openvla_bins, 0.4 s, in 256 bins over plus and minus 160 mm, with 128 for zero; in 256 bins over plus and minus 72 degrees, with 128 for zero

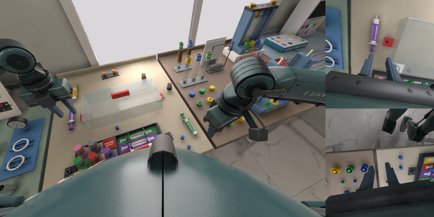R 166 70 416, -1 61 79, -87 39 -31, 28. L -336 12 461, 0 62 78, 94 -26 21, 32. Base. Head 0 52. Camera 1312, 0 -62 -79

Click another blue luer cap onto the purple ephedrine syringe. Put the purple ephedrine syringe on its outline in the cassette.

82 155 139 128 110 105 66 96 125 163 127 125 125 74 128 128 128 128 128
